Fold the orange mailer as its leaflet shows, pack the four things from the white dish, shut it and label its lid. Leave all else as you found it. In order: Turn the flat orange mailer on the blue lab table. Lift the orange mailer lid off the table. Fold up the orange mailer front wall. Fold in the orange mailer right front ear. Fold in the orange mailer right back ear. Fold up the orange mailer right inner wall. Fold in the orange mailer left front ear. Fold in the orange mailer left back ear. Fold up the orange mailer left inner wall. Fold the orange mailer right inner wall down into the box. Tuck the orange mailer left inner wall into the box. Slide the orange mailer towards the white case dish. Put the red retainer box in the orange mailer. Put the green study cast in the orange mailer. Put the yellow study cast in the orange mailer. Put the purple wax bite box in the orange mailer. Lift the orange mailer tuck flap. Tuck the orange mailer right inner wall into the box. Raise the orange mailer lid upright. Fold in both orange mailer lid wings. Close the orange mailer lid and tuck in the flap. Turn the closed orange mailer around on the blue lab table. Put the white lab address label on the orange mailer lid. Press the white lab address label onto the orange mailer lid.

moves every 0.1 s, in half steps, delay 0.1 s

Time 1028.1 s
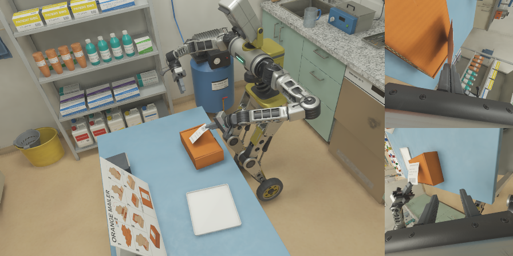C541 R460751610522568430472573563044e471734714 L490756539420549536456413520000e604716512

R518512385494500505500 L500512500
R518512385492500506500 L500512500
R519512387495500507500 L500510500501500502500
R519514387495500507500e498502403 L500512500
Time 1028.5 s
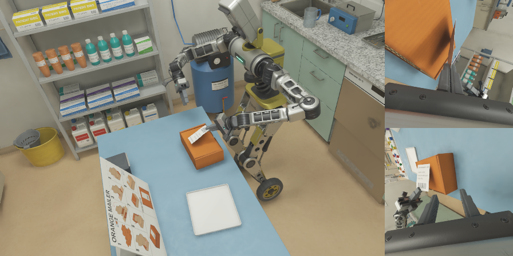C541 R465754582519566428469574559044e466738688 L490759539419547536457412519000e604716511

R518514390494500505500e504498406 L500512500499500503500
R516516400494500505500e510500414 L500512500500500504500
R512518409494500505500 L500514500
R512520418496500505500 L500516500501500502500
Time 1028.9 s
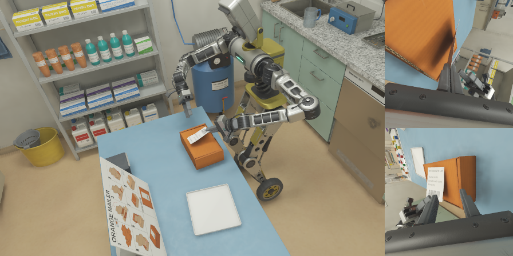C541 R469757559517564425465575556044e468738668 L490762539418545536459411518000e603716511

R512522422496500505500 L501516502502500504500
R509522426494500505500 L501514502
R510524432496500505500 L500514500501500502500
R506524450497500504500 L499510498
